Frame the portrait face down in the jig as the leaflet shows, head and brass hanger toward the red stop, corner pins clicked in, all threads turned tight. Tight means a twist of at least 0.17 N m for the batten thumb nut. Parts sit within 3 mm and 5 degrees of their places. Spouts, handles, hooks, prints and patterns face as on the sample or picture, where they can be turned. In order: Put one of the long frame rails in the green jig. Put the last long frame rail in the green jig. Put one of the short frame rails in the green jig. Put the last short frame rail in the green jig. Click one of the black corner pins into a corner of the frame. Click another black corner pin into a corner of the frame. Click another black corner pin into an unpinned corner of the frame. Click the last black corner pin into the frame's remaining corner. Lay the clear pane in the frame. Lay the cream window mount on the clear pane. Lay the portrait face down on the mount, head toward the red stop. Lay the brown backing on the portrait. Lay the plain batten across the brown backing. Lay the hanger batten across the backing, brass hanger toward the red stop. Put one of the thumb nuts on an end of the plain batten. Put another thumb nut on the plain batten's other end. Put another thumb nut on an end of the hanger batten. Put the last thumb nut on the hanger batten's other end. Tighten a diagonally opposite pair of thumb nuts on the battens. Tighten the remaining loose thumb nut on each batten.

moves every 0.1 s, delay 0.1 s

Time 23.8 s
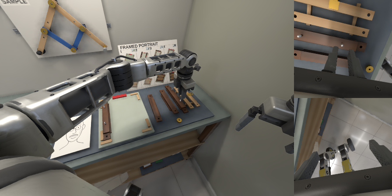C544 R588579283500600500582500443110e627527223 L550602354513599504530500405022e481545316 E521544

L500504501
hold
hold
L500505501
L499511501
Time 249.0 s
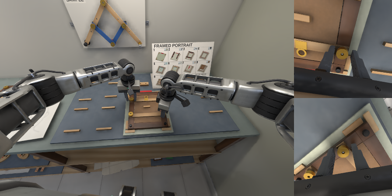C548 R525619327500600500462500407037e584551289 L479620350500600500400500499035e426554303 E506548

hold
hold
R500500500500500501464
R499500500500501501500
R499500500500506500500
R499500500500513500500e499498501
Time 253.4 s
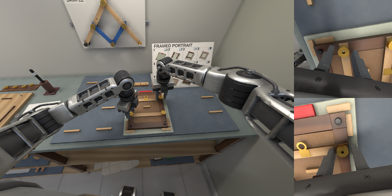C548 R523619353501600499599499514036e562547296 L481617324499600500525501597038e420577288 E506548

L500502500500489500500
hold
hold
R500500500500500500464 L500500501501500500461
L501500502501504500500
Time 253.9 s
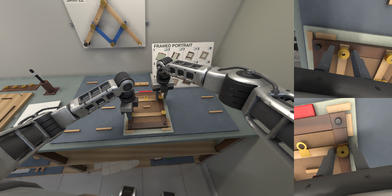C548 R523619353501600499599499514036e562547296 L481619324500600499505501600038e421579286 E506548

L501500501501523500500
R500500500501503501500 L500500501500544500500
R500500500501523501500 L499500500500555500500
R500500500501544501500 L499500501500556500500e491484509
R499500501500555500500 L500500501499557500500
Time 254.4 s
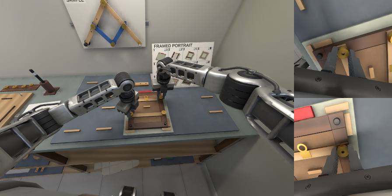C548 R523619353500600500600500501022e563547296 L481619324500600501555499584023e419575288 E506548

R499500501500557500500 L500500501500557501500
R500500501501557501500 L499500501500557501500
R500500500501557501500 L499500501500556500500
R500500500501557500500 L499500501500556501500
R500500501501557500500 L500500501500557501500
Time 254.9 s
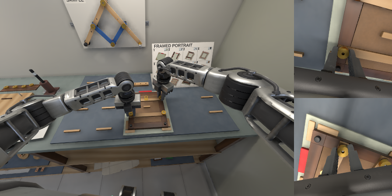C548 R523619353500600500553500415022e563548296 L481619324501600500600499495023e416568292 E506548

R500500501501557500500 L500500501500557501500e497486507
R500500501501557500500 L500500501501557500500
R500500501501557500500 L500500501501557500500
R500500500501557500500 L500501501501557501500
R500500500501557500500 L500501501501557501500
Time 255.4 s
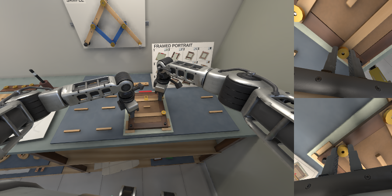C548 R523619353500600499453499412022e562548295 L481619324500600500546500411023e415562295 E506548

R500501500501557500500 L500501500501556500500
R500501500501557499500 L500501500501556500500
R500501500500557499500 L500501500501557500500
R500501500500557500500 L500501500501557500500e499489505
R500501500500557499500 L500501500501557500500
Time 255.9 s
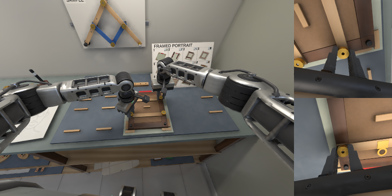C548 R523619353499600500400499496022e563549295 L481619324500600500447500415023e414558297 E506548

R500501500500557499500 L500501500501557500500
R500501500500557500500 L500501500500557500500
R500501500500558500500 L500501500500557500500
R500501500500558500500 L500501499500557500500
R499501500500557500500 L499501499500557500500
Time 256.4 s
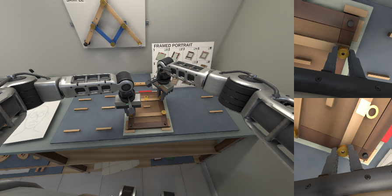C548 R523619353500600501447499585022e563550295 L481619325500600500400500503023e414553299 E506548

R499501500500557500500 L499501500500553500500
R500501500500557500500 L499501500500533500500e500493502
R500501500500553500500 L500501500500513500500
R500501500500534500500
hold
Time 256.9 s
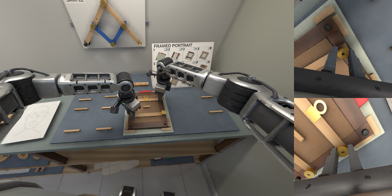C548 R523619353500600501545499589022e563551295 L481619324500600500427500568023e414550300 E506548

R500501501500502500500
hold
hold
R500501500499500501512 L500501500500499500511
R499501501499496501500 L499501500500496500500
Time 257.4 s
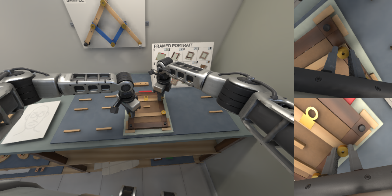C548 R523619353500600500555499584022e563551295 L481619324500600500427500568024e414550300 E506548

R500500501500476500500 L499500501500477500500
R499499500500454500500 L500499501500456499500
R500499500500443500500 L501500500500446499500
R500500500500442500500 L500500500500445500500
R500500500500442501500 L500500500500445500500
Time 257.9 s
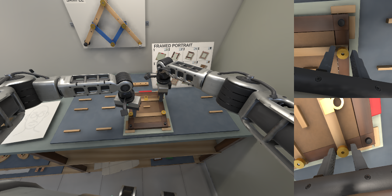C548 R523619353500600500492500600034e562550295 L481619324500600500401500512034e414552299 E506548

R500501500500442501500 L500500500500444500500
R500501500501442500500 L500500500500444500500e500505498
R500500500501441500500 L500500500499444500500
R500499500500441500500 L501500500500444500500
R500500500500442500500 L500501500500444500500
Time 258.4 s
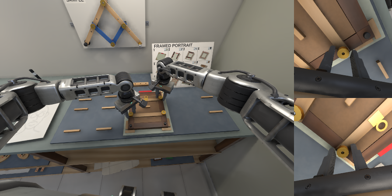C548 R523619353500600500409500541034e563549295 L481619324500600500438500422034e414556298 E506548

R500500500500442500500 L500500500500445500500
R500500500500442500500 L500500500499445500500
R500500500500442501500 L500500500500444500500
R500501500500441501500 L500501500500444500500e501507497
R501500501501441500500 L500501499500445500500
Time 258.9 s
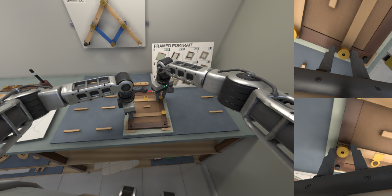C548 R523619353499600499420499441034e562549295 L481619324500600500534500406034e415561295 E506548

R500500500501442500500 L500500500500444500500
R500500500500442500500 L500500500500444500500
R500500500500442500500 L500500500500444500500
R500500500500442500500 L500500500500445500500
R500500500500442500500 L500500500500445500500e503509495
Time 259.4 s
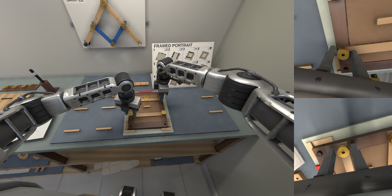C548 R523619353500600500513500401034e562548295 L481619324500600500598500480034e416566293 E506548

R500500500500441500500 L500500500500444500500
R500500500500441500500 L500500500500444500500
R500501500500442500500 L500501500499445500500
R500500500500446501500 L500501500500448500500
R500500500500465500500 L500500500500467500500
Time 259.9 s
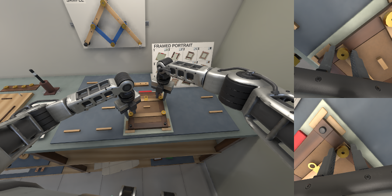C548 R523620353500600500593500463034e562547296 L481619324500600499569500573034e418573290 E506548

R500500500500487500500 L500500500500488500500
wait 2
R500500500500500500500
hold
R500500500500500500466 L500500500501500500466
hold
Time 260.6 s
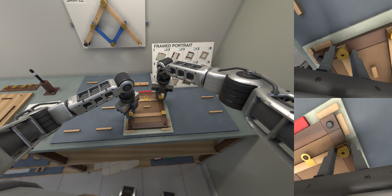C548 R523619353500600500599500484034e562547296 L481620324500600500553500585034e419575288 E506548

R500500499500513500500 L501500499500512500500e497495503
R500500499500536499500 L500500499500534500500
R500500500500552499500 L500500500500550500500
R500500500500557500500 L500500500500555500500
R500500500500558500500 L500500500500556500500
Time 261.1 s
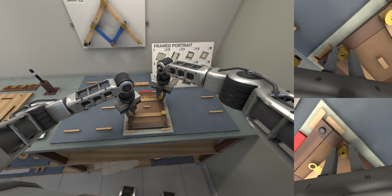C548 R523619353500600500582500443024e562547296 L481619324500600500583500556022e417572290 E506548

R500500500500559499500 L500500500500556500500
R500500500500559500500 L500500500500556500500e496486507
R500500500500558500500 L500500500500556500500
R500500500500558500500 L500500500500556500500
R500500500500559500500 L500500500500556500500
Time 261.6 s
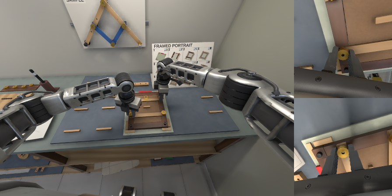C548 R523620353500600500490500401024e563548295 L481620324500600500591500458022e415565294 E506548

R500500500499559500500 L499500500501556500500
R500500500499558500500 L499500500501556500500
R500500500500558500500 L500500500501556500500
R500500499500559500500 L500499500501556501500
R500499500500559500500 L500499501501556501500e499488506
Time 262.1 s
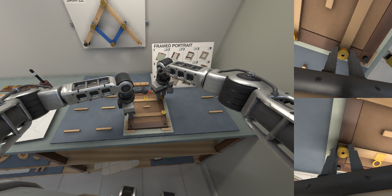C548 R523620353500600500408500461024e563549295 L481620324501600500511500401022e414561296 E506548

R500499500500558500500 L500499501501557500500
R500499500500558500500 L500499500500557500500
R500499500500559500500 L500499500501556500500
R500499500500559500500 L500499500501556500500
R500499500500558500500e500505498 L500499500500556500500
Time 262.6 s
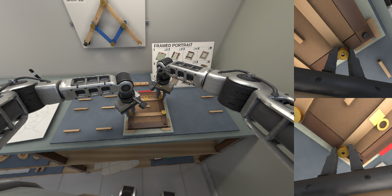C548 R523619353500600500422500562024e563549295 L481619324500600500420500440022e414555298 E506548

R500499500500558500500 L500499501500556500500
R500500500500559500500 L500499501501556500500e501489504
R500499500500559500500 L500499501501556500500
R500499500500558500500 L500499501500556500500
R500499499500545500500 L501499500500544500500
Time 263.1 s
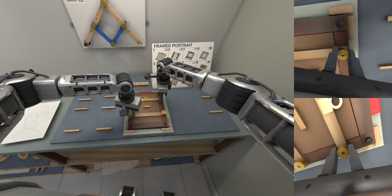C548 R523619353500600500517500598024e562551295 L481620324500600500407500537022e414551300 E506548

R500499499500523500500 L501499500501522500500
hold
L500499500500501500500
R500500500500500500500
hold
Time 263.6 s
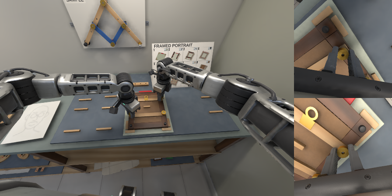C548 R523619353500600500555500583024e562552294 L481620324500600500429500571022e414550300 E506548

R499499500500500500510 L500499500500499500512
R499499500501500500500 L500499501
R499499500501487500500 L500500501500487500500
R501500500500463500500 L500501500500465500500
R501500500500446500500 L500500499500448500500
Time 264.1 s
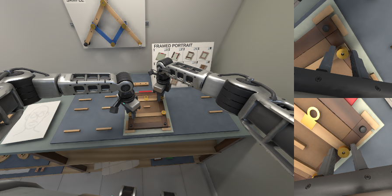C548 R522619353500600500550500587034e563552294 L481619325500600500424500565034e414550300 E506548

R500500500500440500500 L499500499500442500500
R500500500500439500500 L500500500500442500500e500506498
R500500501500439500500 L500500500500442500500
R500500501500440500500 L500500500500442500500
R499500500500440500500 L500500500500441500500
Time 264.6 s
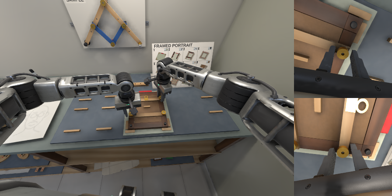C548 R523619353500600500449500586034e563550295 L481619324500600500404500471034e414553299 E506548

R500500499501439500500 L500500500500441500500
R500500500501439500500 L500500500500442500500
R501500500500439500500 L500500500500442500500e500506497
R500500500500439499500 L500500500500441500500
R500499500500440500500 L500500500500441500500
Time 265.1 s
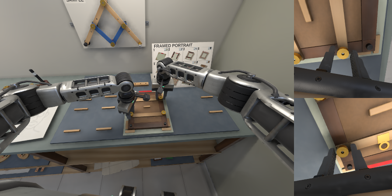C548 R522619353500600500400500493034e563549295 L481619324500600500480500402034e414558297 E506548

R499499500500440500500 L500500500500442500500
R500500500500439500500 L500500500500442499500
R500500500500439500500 L500500500500442500500
R500500500500439500500 L500500499500442500500e502509496
R500500500500439500500 L500500500500441500500
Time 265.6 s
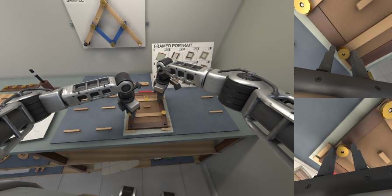C548 R522619353500600500462500407034e563548295 L481619324500600500576500435034e415564294 E506548

R500500500500440500500 L500500500500441500500
R500500500500440500500 L500500500500442500500
R500500500500439500500 L500500500500442500500
R500500500500439500500 L500500500500442499500e503510494
R500500500500439500500 L500500500500442500500
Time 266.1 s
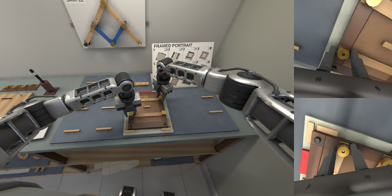C548 R522619353500600500566500425034e563548296 L481619324500600500593500536034e417570291 E506548

R500500500500439500500 L500500500500441500500
R500499500500453500500 L500500500500454500500
R500499500500477500500 L500500500500477500500
R500500500
R500501500500499500500
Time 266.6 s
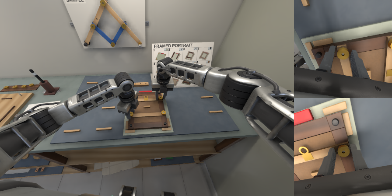C548 R522619353500600500600500502034e563547296 L481619324500600500535500594034e419575288 E506548

R500500500
R500500500
R500500500500501499466 L500500500500500500466
R500500500
R500500500500513500500 L500500500501513500500
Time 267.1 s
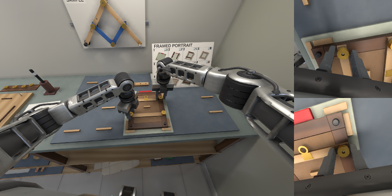C548 R522619353500600500600500503031e562547296 L481619324500600500535500594034e419575288 E506548

R500500500500536500500 L500500500501536500500
R500500500501554500500 L500500500500552500500e493486508
R500500500501560500500 L500500500500557500500
R500500500500561500500 L500500500501558500500
R500500500500560500500 L500500500501559500500
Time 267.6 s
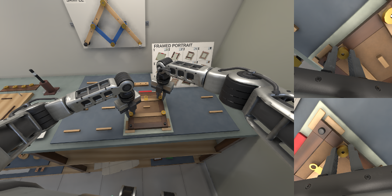C548 R523619353500600500580500440023e563547296 L481619324500600500585500553023e417571291 E506548

R500500500500560500500 L500500500500559500500
R500500500501561500500 L500500500500558500500
R500500500501561500500 L500500500501558500500e496486507
R500500500501561500500 L500500500500559500500
R500500501501561500500 L500500500500559500500
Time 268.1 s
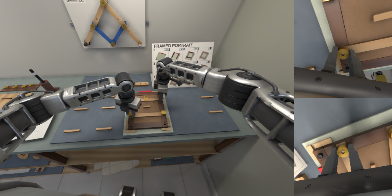C548 R522619353500600500482500402023e562548295 L481619324500600500587500451023e415564294 E506548

R500500501501560500500 L500500500501558500500
R500500501501560500500 L500500500500558500500
R500500500501561500500 L500500500500558501500
R500500500501561500500 L500500500501559500500
R500500501501560500500 L500500500500559500500e499488505
